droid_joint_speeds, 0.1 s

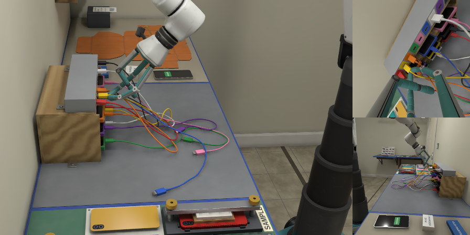R joints 84 48 -99 100 -141 70 86, 674 -261 1029, 64 -23 -74, -69 25 -68, 33, tips 0 53 154, 7 2 200, -8 2 200. Torso joints 517. Base. Camera 1068 762 1596, -44 -74 -50, -87 48 5

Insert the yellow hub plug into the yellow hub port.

[0.04, -0.03, 0.07, -0.15, 0.27, 0.00, -0.12, 0.81, 0.000, 0.000, 0.000, 0.000, 0.000, 0.000, 0.000, 0.000, 0.000, 0.000, 0.000, 0.000, 0.00]
